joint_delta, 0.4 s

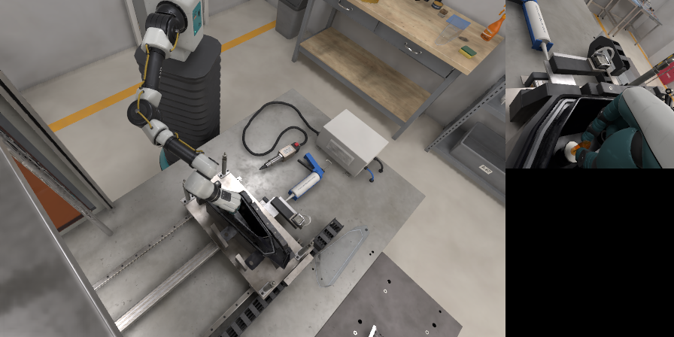R joints 8 64 69 87 -51 -40, 440 -628 166, 12 -2 -99, 97 21 11, 0, tips 15 36 124, 16 57 125, 6 45 63, -10 42 56, -22 42 51. Torso joints 444. Base. Camera 519 -1032 1182, -4 51 -86, 96 27 11

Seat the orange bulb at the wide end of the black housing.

R422504607303564725501t500509497i502490497m500500500r500499500l500500500 B500500500
